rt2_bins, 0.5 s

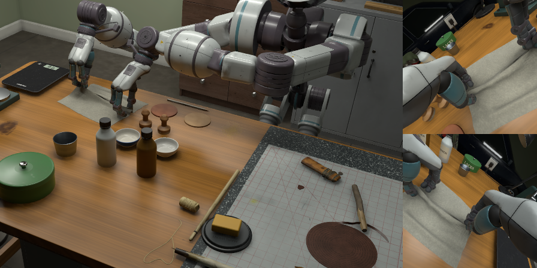R 576 -646 970, 1 0 -100, 100 6 1, 0, tips 20 54 153, 31 63 155, 5 63 155. L 609 -453 935, 0 0 -100, -98 20 0, 23, tips 21 -36 153, 30 -80 154, 6 -80 154. Camera 1947 360 1840, -78 -31 -54, -40 91 6

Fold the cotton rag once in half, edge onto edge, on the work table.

0 128 128 128 128 128 128 255 128 128 128 128 128 128 128 128 128 133 128 128 128 128 128 244 128 122 128 128 135 128 128 134 128
